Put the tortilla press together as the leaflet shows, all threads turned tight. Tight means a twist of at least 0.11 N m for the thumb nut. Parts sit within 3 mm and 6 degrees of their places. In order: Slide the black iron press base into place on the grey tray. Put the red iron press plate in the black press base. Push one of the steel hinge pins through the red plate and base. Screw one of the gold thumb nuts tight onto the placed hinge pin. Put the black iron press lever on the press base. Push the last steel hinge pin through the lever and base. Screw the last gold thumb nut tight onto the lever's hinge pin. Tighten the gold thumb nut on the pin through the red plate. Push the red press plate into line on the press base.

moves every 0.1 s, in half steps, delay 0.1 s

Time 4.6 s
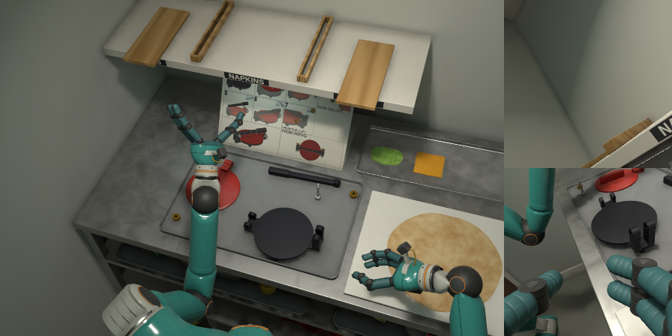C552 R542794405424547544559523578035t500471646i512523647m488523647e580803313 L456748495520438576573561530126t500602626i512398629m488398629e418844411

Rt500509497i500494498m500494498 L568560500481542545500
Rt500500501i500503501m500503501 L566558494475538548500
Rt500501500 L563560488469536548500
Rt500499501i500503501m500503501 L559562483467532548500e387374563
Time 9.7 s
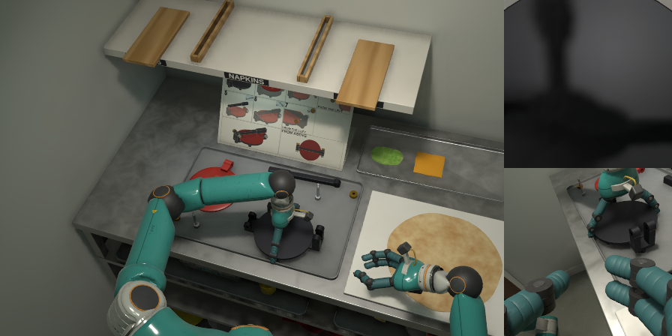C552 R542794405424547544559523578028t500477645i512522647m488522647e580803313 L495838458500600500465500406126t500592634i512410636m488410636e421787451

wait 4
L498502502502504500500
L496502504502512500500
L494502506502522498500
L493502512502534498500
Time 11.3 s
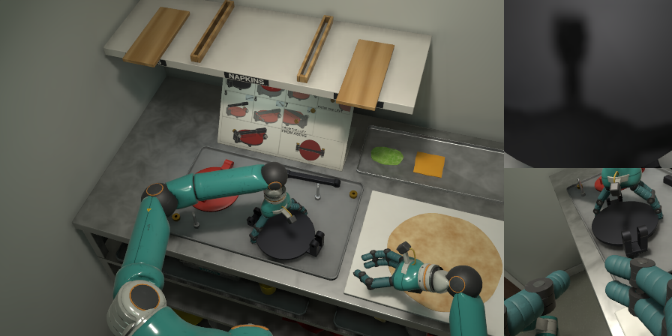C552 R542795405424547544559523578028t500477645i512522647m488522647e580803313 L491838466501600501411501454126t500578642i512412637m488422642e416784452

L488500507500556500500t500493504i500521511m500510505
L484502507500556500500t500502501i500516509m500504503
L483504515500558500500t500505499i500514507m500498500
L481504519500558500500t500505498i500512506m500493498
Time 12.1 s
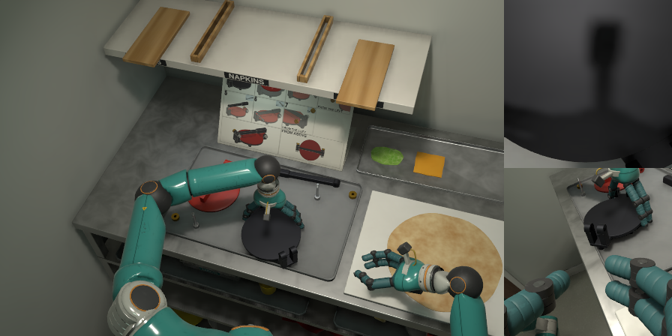C552 R542794405424547544559523578028t500477645i512522647m488522647e580803313 L487838471501600501403501524126t500580642i512409637m488421644e413782452

L488504509500526502500i500510506
L488504505498520502500i500512507
Lt500496502i500515508m500503501
Lt500489505i500519510m500508504
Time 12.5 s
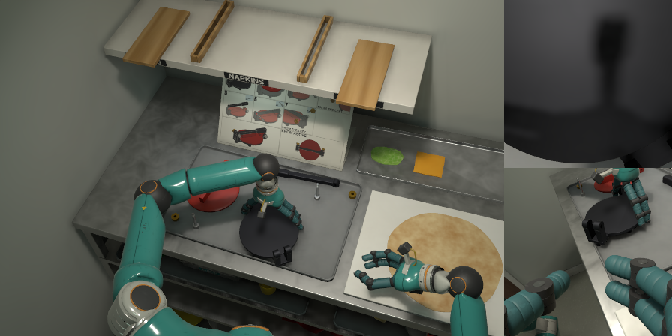C552 R542794405424547544559523578028t500477645i512522647m488522647e580803313 L486837473501600501406501533126t500582641i512406635m488418642e413782452

Lt500482507i500524512m500513506
Lt500481507i500525512m500514506
Lt500485505m500512504
Lt500493502i500519509m500507502
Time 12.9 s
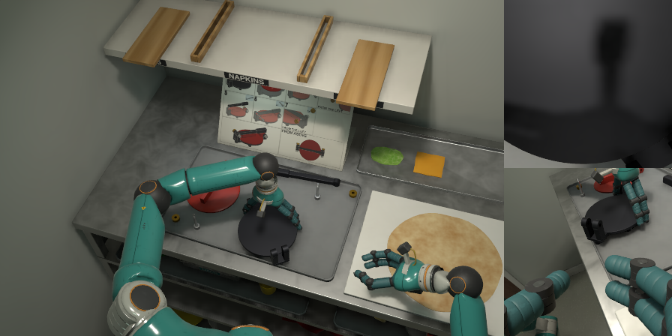C552 R542794405424547544559523578028t500477645i512522647m488522647e580803313 L486837473501600500406501534126t500572645i512410637m488424645e412782452

L494506498500510502500t500497501i500513507m500503501
L494506498t500499501i500504503m500500501
Lt500500501i500499499m500499500
Lt500501499i500498498m500498500
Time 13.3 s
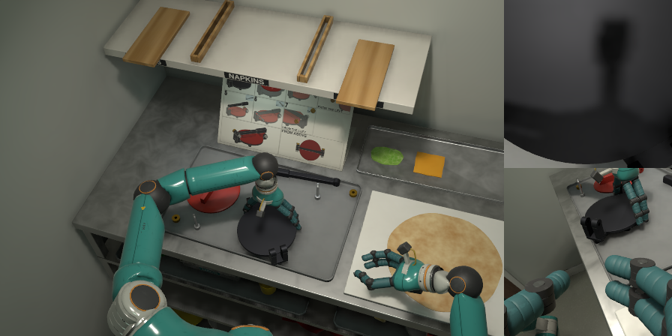C552 R542795405424547544559523578028t500477645i512522647m488522647e580803313 L486837473502600500406501535126t500574645i512409637m488423644e412782452

Lt500502498i500498498m500498499
Lt500504497i500497498m500497499
Lt500517489i500491494m500486490
Lt500528479i500488491m500473480
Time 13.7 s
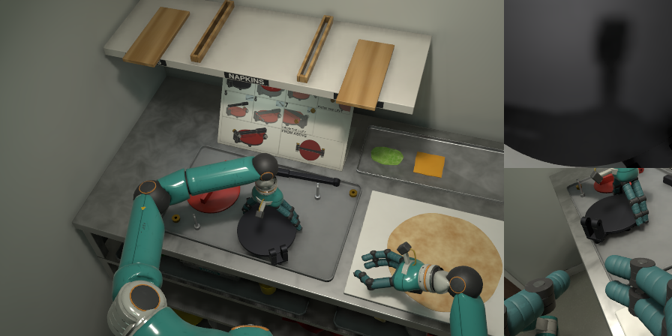C552 R542794405424547544559523578028t500477645i512522647m488522647e580803313 L485838473501600500407501536126t500576643i512405634m488418642e412782452

Lt500529477m500473478
Lt500515488i500497497m500486490
Lt500504498i500501501m500500499
Lm500506505
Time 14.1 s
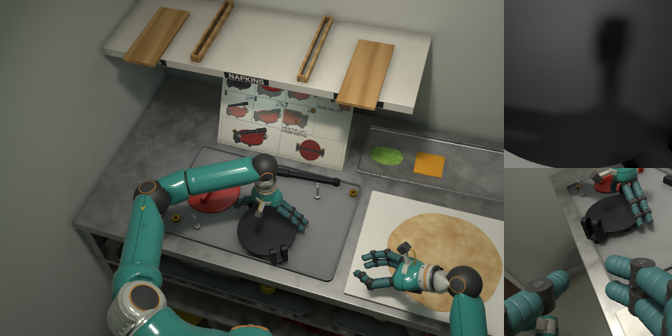C552 R542794405424547544559523578028t500477645i512522647m488522647e580803313 L485838473501600500407500538126t500601626i512397628m488393625e412782452

Lm500502501
L500496500
L500492500
L500482500i500501500
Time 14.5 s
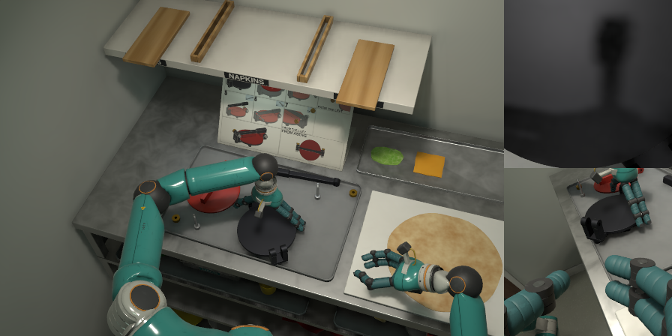C552 R542794405424547544559523578028t500477645i512522647m488522647e580803313 L485837473501600500407500538126t500602626i512397628m488401633e412781452

L500470500
L500456500
L500446500
L500438500
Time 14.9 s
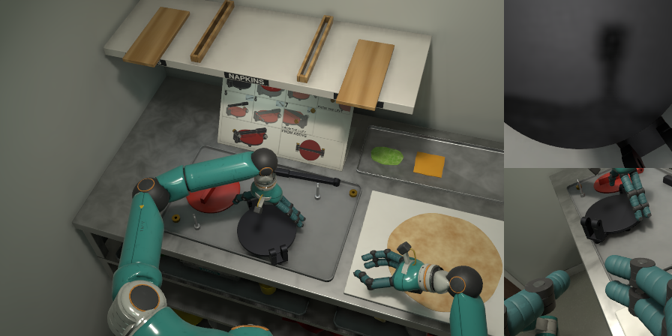C552 R542794405424547544559523578028t500477645i512522647m488522647e580803313 L485829473501600500407501538126t500602626i512400630m488402633e412777453

L500436500e504464502
L500450500
L500468500
L500486500
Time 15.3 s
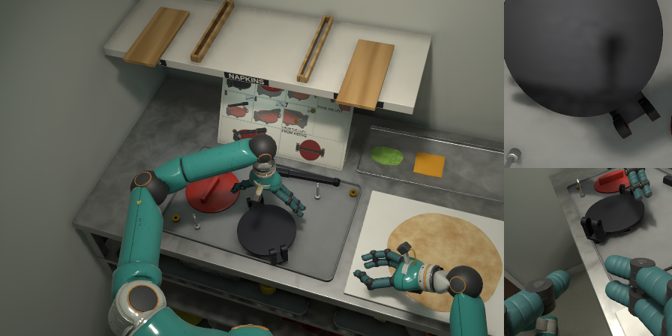C552 R542794405424547544559523578028t500477645i512522647m488522647e580803313 L485817472501600500407501538126t500602626i512400630m488402633e413772453

hold
hold
hold
L500500496500494500500
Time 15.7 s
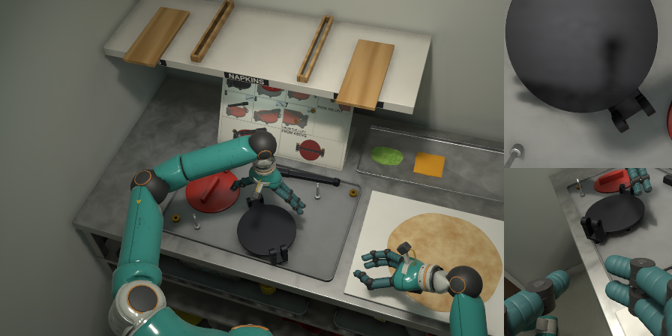C552 R542794405424547544559523578028t500477645i512522647m488522647e580803313 L485816472501600500407501538126t500602626i512400630m488402633e413771453

L500500492500484500500
L497500484500472502500
L497500476500460502500
L494502470500450500500
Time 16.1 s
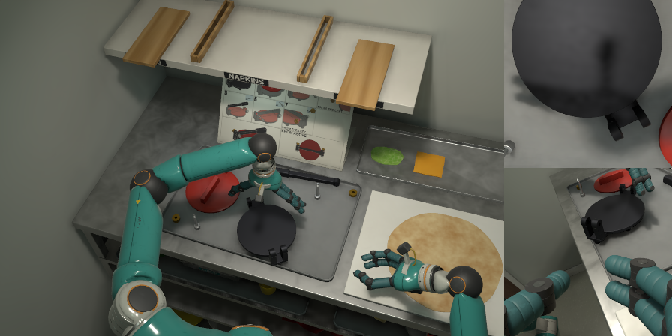C552 R542794405424547544559523578028t500477645i512522647m488522647e580803313 L485816469500600500402500518126t500602626i512400630m488402633e412772453

L494502468500444500500
L494500470500446502500
L495500474498454502500
L497502480498466500500
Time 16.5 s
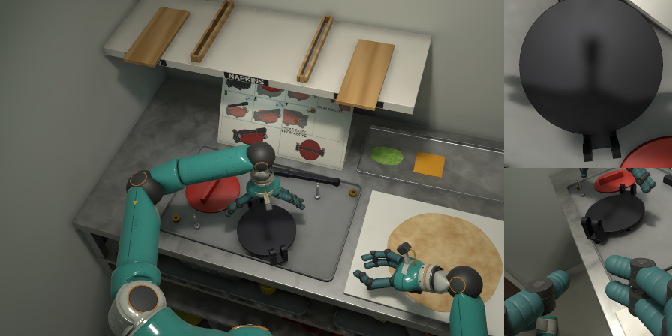C552 R542794405424547544559523578028t500477645i512522647m488522647e580803313 L483816463500600501402500479126t500602626i512400630m488402633e410772453

L499502488500478500500
L500500494
L500500498500498500500
hold
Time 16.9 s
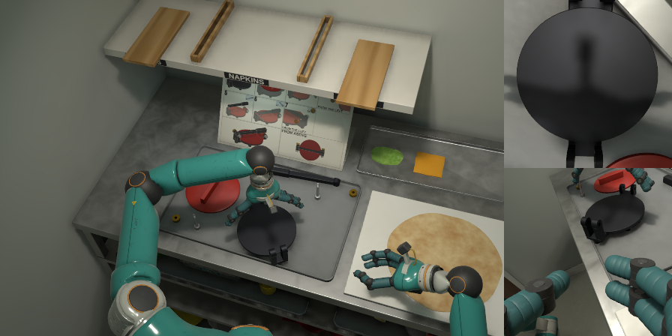C552 R542794405424547544559523578028t500477645i512522647m488522647e580803313 L483816461500600501405501469126t500602626i512400630m488402633e409772453

hold
L500508500
L500518500
L500530500500498500500
L500542500
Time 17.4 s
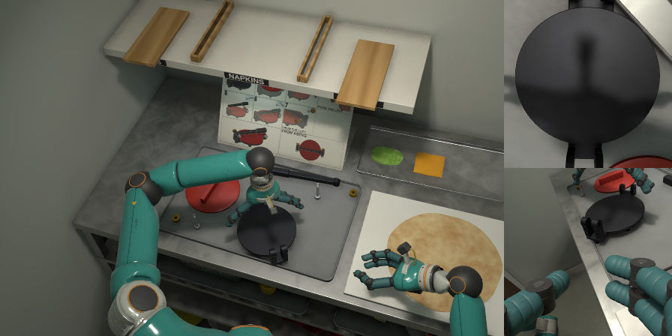C552 R542794405424547544559523578028t500477645i512522647m488522647e580803313 L483819461500600501405501469126t500602626i512400630m488402633e409774453

L500548500
L500550498
L502548500
L500544500500498500500e498514498
